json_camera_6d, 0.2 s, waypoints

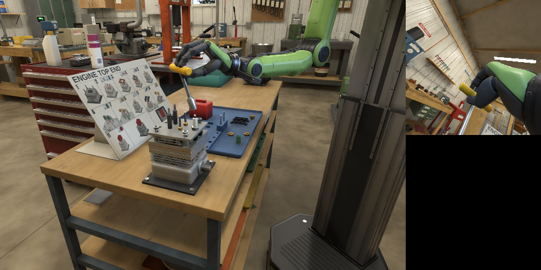R -48 -170 647, -83 52 -22, -30 -74 -61, 14, tips 15 30 124, 21 60 125, 4 59 125, -12 57 122. Base. Camera 1240, -1 -91 -42
{"arm": {"position": [-0.048, -0.170, 0.647], "rotation": [0.477, 0.437, -0.763, -0.297, -0.736, -0.608], "gripper": 0.014, "thumb": [0.015, 0.030, 0.124], "index": [0.021, 0.060, 0.125], "middle": [0.004, 0.059, 0.125], "ring": [-0.012, 0.057, 0.122]}, "base": [0.000, 0.000, 0.000]}

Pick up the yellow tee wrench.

{"arm": {"position": [-0.041, -0.177, 0.653], "rotation": [0.446, 0.456, -0.770, -0.110, -0.826, -0.553], "gripper": 0.000, "thumb": [0.015, 0.054, 0.115], "index": [0.020, 0.049, 0.121], "middle": [0.004, 0.055, 0.123], "ring": [-0.012, 0.054, 0.120]}, "base": [0.000, 0.000, 0.001]}
